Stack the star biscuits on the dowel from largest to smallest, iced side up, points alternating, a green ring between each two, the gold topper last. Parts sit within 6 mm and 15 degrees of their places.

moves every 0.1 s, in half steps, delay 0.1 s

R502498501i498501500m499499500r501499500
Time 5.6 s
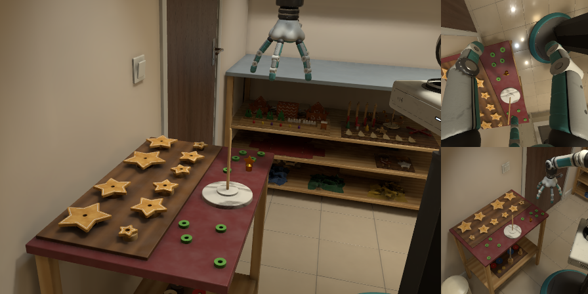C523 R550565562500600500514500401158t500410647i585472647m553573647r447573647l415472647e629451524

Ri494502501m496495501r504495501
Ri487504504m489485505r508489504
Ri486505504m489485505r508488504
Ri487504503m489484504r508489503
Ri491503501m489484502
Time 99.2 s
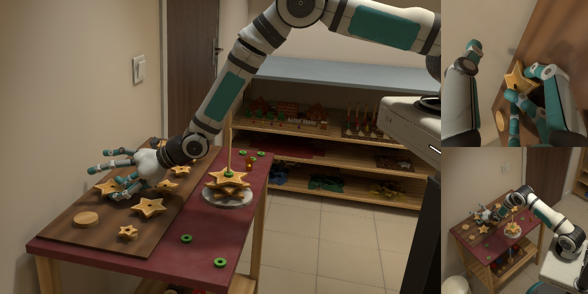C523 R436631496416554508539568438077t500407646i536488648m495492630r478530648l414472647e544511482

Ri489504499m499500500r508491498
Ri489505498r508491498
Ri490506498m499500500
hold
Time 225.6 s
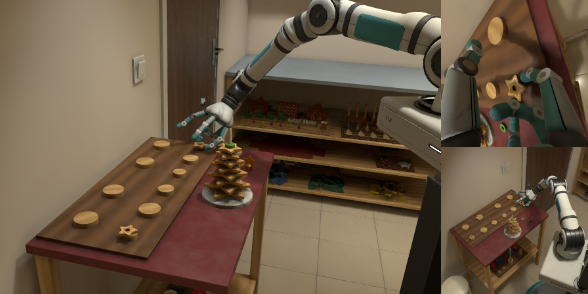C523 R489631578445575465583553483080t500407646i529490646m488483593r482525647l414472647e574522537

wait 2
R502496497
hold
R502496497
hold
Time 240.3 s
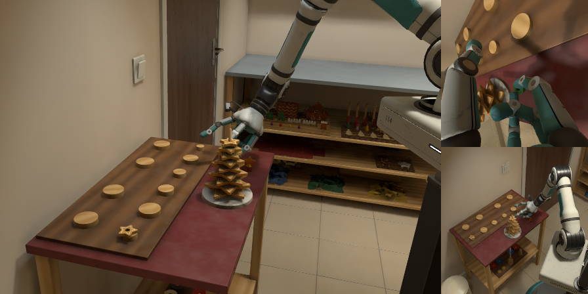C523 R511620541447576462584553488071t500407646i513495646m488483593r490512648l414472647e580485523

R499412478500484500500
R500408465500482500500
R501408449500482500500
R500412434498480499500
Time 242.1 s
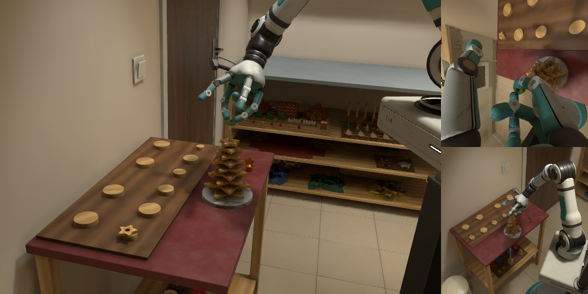C523 R511582504465575444582553521071t500407646i513495646m488483593r490512648l414472647e589461497

R503498502
hold
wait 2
R501506498
R501514498501500498500
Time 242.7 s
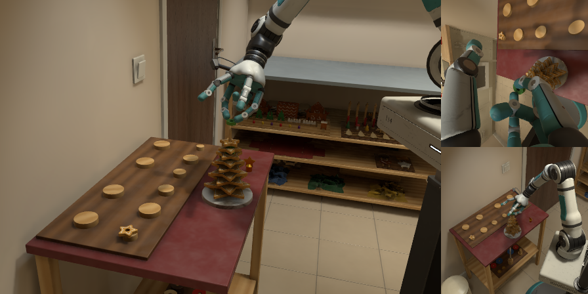C523 R511582504465575444582553521071t500407646i513495646m488483593r490512648l414472647e589461497

R501514498
R501512498
R503512499
R503512499
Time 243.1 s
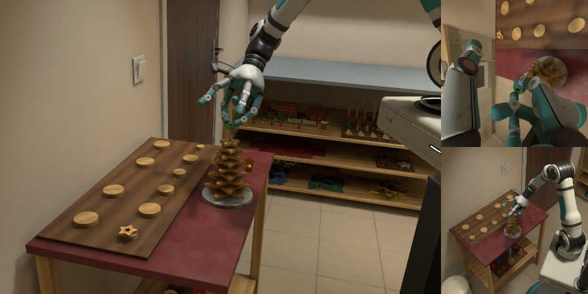C523 R511585504466576445582553521071t500407646i513495646m488483593r490512648l414472647e588463498

R503514499
R503518499
R503522499
R503524499
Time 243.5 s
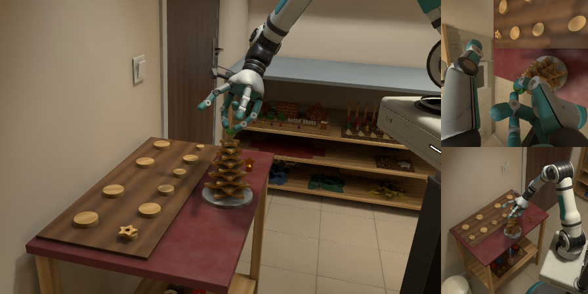C523 R511589504466576445582553521071t500407646i513495646m488483593r490512648l414472647e586464499

R503520499
R503512499
R503506499
hold
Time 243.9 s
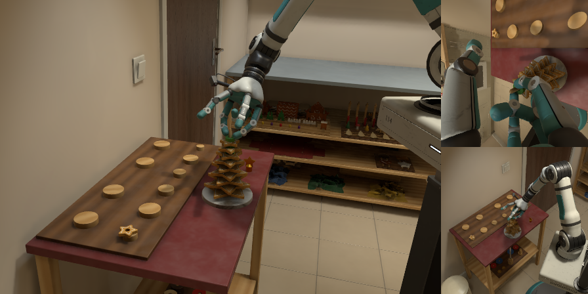C523 R511594504466576445582553521071t500407646i513495646m488483593r490512648l414472647e583467501

hold
Ri507498500r495506500
hold
Ri507497500
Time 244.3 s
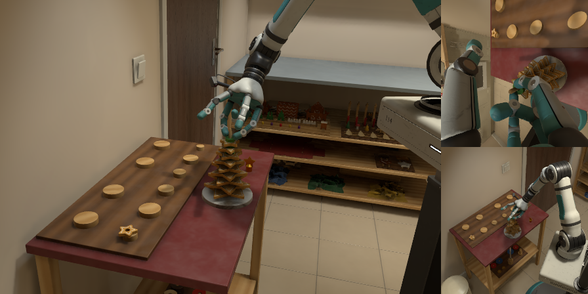C523 R511594504466576445582553521071t500407646i514494646m488483593r489513647l414472647e583467501

Ri508498499r496507500
Ri509498500r497506500
Ri508499501
Rr499503500
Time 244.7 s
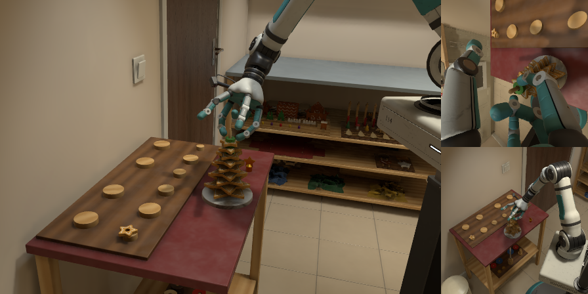C523 R511594504466576445582553521077t500407646i522492645m488483593r484520647l414472647e583467501

Ri502500501
hold
hold
R501484498
R499470497
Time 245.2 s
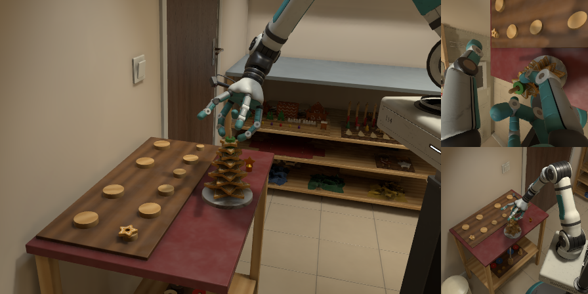C523 R511594504466576445582553521079t500407646i527491647m488483593r483523647l414472647e583467501

R497462486500502500500
R491464473500506500500
R479470454500508500500
R469482436499508502500
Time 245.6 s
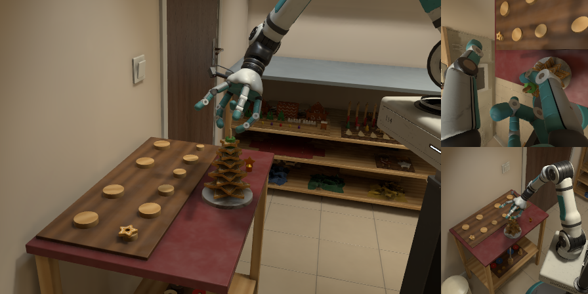C523 R509586500464576446583553519079t500407646i527491647m488483593r483523647l414472647e587463497

R455498428499508502500
R447516425500510500500
R441532428500510500500
R439544435499508502500
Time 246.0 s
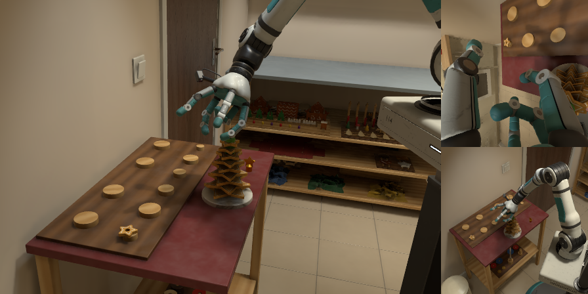C523 R496589483460576449584552512079t500407646i527491647m488483593r483523647l414472647e581463488

R438552441499508502500
R437556445499508502500
R438560448499508502500
R439562451502510501500
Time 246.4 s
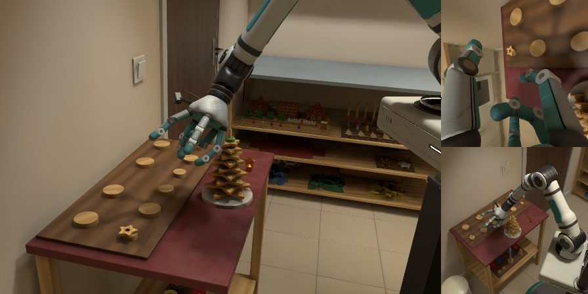C523 R482601470458576450585553507079t500407646i527491647m488483593r483523647l414472647e568472485

R439562451502510501500
R440562449499510502500
R443560451499512502500
R447556453501512503500
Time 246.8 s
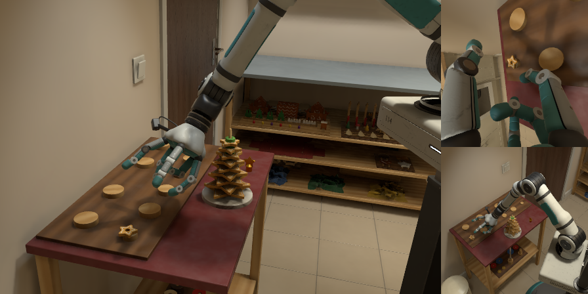C523 R470613460455576453585552502079t500407646i527491647m488483593r483523647l414472647e559481481

R454548460501508503500
R462538470501506503500
R472524481
R483516490500504500500
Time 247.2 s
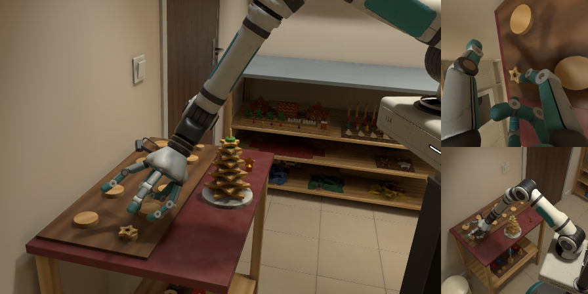C523 R461623452451576456585553498079t500407646i527491647m488483593r483523647l414472647e551492475

R493508496
hold
hold
hold
hold
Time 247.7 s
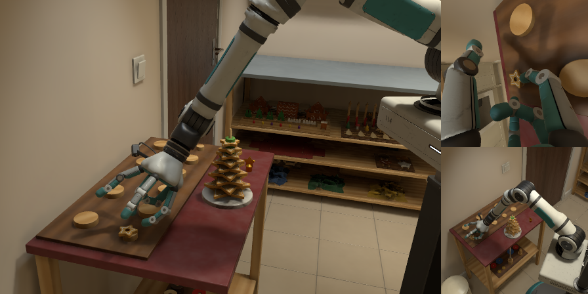C523 R459625451451576457585553496079t500407646i527491647m488483593r483523647l414472647e550495474

hold
hold
R501496503
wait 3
R491506492
R482516484
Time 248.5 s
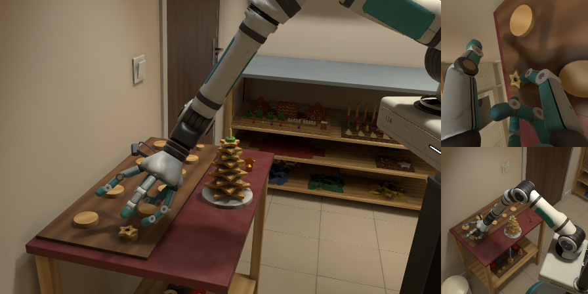C523 R458625451451576457585553496079t500407646i527491647m488483593r483523647l414472647e549495474

R483522482
R489522491
R497520498
R500514500
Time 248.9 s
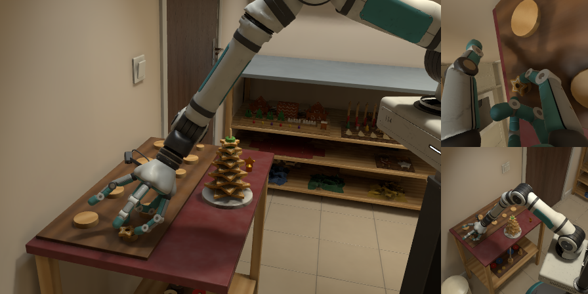C523 R455629448451576457585553497079t500407646i527491647m488483593r483523647l414472647e547500472

R503508499
hold
R502498501
hold
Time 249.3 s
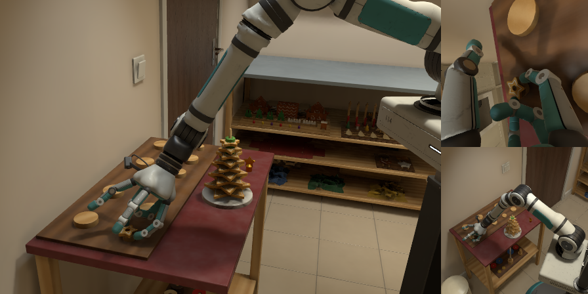C523 R455631448451576457585553496079t500407646i527491647m488483593r483523647l414472647e546502472

Ri493502501r505494501
hold
Ri493502500r505494500
Ri493502500r505494500
Ri493502500r505494500
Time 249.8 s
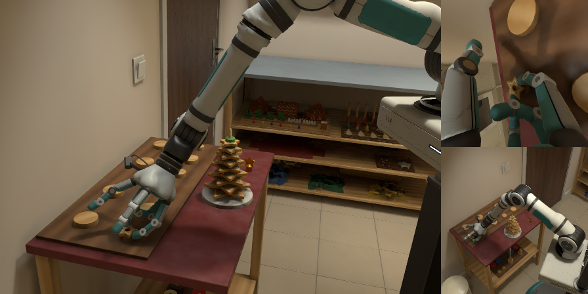C523 R455631448451576457585553496075t500407646i521493647m488483593r486519649l414472647e546501472

Ri493503500r505494500
Ri493503499r505494499
Ri493504499r508492497
Ri492505498
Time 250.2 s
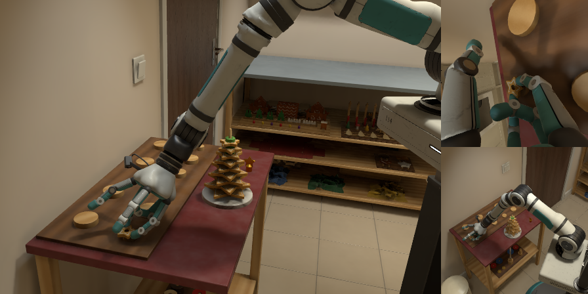C523 R455631448451576457585553496074t500407646i517493649m488483593r486516651l414472647e546501472

Ri492506498
Ri492506497r508494497
hold
hold
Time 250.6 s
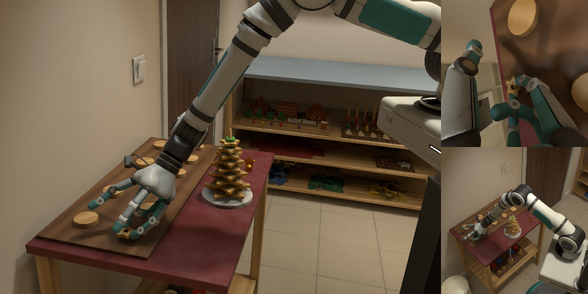C523 R455631448451576457585553496074t500407646i517493651m488483593r486516652l414472647e546501472

R502492501r509494496
R502482501
R503468502
R507462504
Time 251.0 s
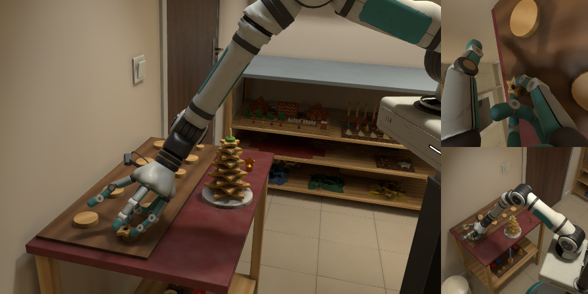C523 R455628448451576457585553496074t500407646i517494651m488483593r487516652l414472647e547499472

R505472503
R503490502
hold
hold
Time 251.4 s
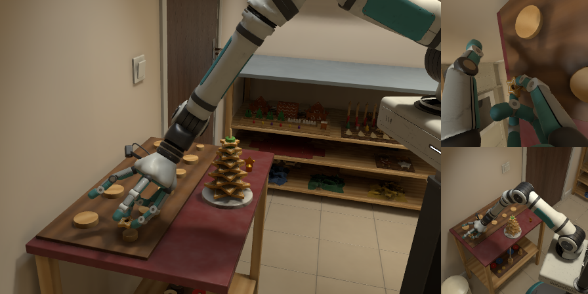C523 R455624449451576457585553496074t500407646i517494651m488483593r487516652l414472647e549496472

R505486503500502500500
R509472505500506500500
R516458512499510502500
R522452521500510500500
